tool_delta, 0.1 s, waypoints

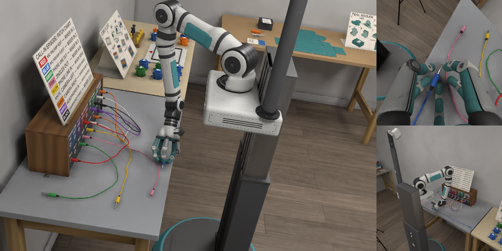R 44 1141 1443, -8 73 -68, -92 21 34, 38, tips 0 -27 146, 27 -9 147, 16 22 147, -16 22 146, -26 -9 146. Camera 1169, 7 55 83, 99 -13 0

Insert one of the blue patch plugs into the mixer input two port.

R495502501500500500483t500510500i489503500m494491500r506492500l510504500
